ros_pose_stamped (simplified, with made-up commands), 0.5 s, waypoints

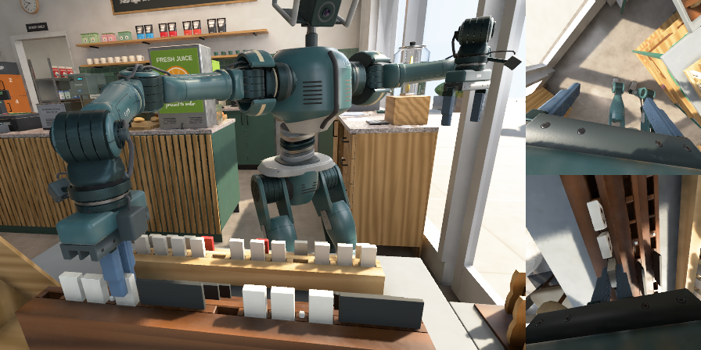R 448 -597 157, 1 0 -100, -83 56 -1, 11. L 373 238 307, 0 0 -100, 0 -100 0, 110. Base. Camera 839 -546 414, -87 38 -30, 42 91 -5
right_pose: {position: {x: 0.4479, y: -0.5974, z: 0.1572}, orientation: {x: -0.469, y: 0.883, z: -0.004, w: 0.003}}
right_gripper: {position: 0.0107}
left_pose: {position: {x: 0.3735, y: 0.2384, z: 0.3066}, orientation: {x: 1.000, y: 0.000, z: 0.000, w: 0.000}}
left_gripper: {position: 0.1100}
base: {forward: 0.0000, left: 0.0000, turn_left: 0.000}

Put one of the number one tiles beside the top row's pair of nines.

right_pose: {position: {x: 0.4470, y: -0.5975, z: 0.1519}, orientation: {x: -0.469, y: 0.883, z: -0.002, w: -0.001}}
right_gripper: {position: 0.0257}
base: {forward: -0.0002, left: 0.0000, turn_left: 0.000}
